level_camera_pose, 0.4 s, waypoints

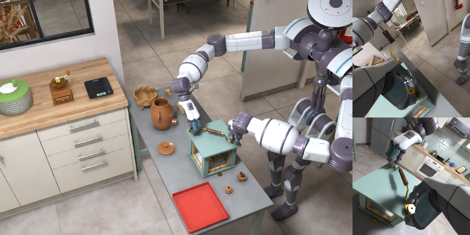R 77 1285 1378, 1 100 2, 39 2 -92, 34, tips 21 31 153, 34 85 155, 9 85 154. L 302 1286 1279, 1 100 -2, 20 -2 -98, 18, tips 21 -38 153, 33 -76 154, 9 -77 154. Base. Camera 1514, -1 66 75, 100 1 0
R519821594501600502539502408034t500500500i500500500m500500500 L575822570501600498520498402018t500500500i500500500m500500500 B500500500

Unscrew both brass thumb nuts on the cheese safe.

R520822594500600500483500402034i500501500 L576821570500600500570500429003t503478494i498510497m500511496
